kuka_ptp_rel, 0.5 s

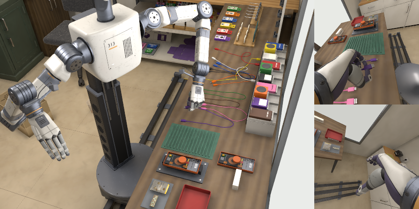R joints -14 59 57 126 75 -102 9, 359 -479 372, 0 0 -100, 100 0 0, 96, tips 15 -12 123, 21 106 124, 4 106 125, -13 107 122, -28 104 102. L joints 33 80 -83 119 82 -15 -6, 320 244 47, -21 -27 -94, -79 61 0, 4, tips 18 -33 106, 18 -60 108, 6 -44 65, -10 -43 57, -22 -42 52. Torso joints 789. Base. Camera 1218 -695 1237, -58 47 -66, 67 74 -6

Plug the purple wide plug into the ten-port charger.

L: PTP_REL {A1 -29.36, A2 2.47, A3 29.06, A4 5.26, A5 -56.31, A6 -2.60, A7 67.87}
L: GRIP(0.0)
